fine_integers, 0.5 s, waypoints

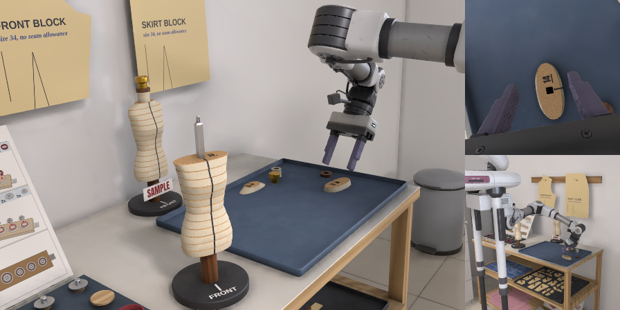R 714 -76 830, -2 54 -84, 100 4 0, 62. Base. Camera 25 830 1213, 74 -61 -30, -65 -76 -5
71445,-7632,83011,-18554,-19235,-5478,6170,0,0,0

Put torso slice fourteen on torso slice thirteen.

71680,-8717,81997,-18598,-19264,-5493,6116,-23,-2,0
